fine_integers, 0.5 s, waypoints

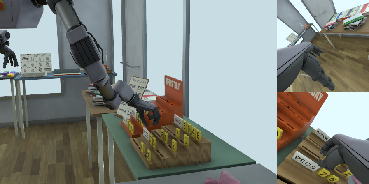R 209 -583 122, 8 -18 -98, 48 -86 19, 21, tips 15 29 124, 22 65 125, 5 65 125, -11 40 66, -27 38 60. L 593 425 346, 0 0 -100, -100 0 0, 96, tips 15 12 123, 26 -105 124, 5 -106 125, -16 -106 122, -40 -102 103. Base. Camera -1168 -868 547, 95 24 -19, 24 -97 -2
20946,-58267,12214,28563,7351,470,2057,1504,2900,12416,2202,6451,12528,500,6463,12524,-1131,4006,6587,-2709,3784,5971,59260,42457,34578,22202,-22208,10,9600,1501,1198,12309,2592,-10543,12444,500,-10619,12530,-1612,-10634,12168,-3972,-10202,10319,0,0,0

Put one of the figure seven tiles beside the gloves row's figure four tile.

15968,-59738,8813,28593,7200,715,2078,1514,2835,12399,2162,6529,12526,500,6489,12483,-1137,4005,6598,-2722,3806,5932,59270,42457,34593,22213,-22221,10,9600,1500,1195,12310,2592,-10540,12445,500,-10616,12531,-1612,-10633,12168,-3972,-10201,10319,20,7,-1
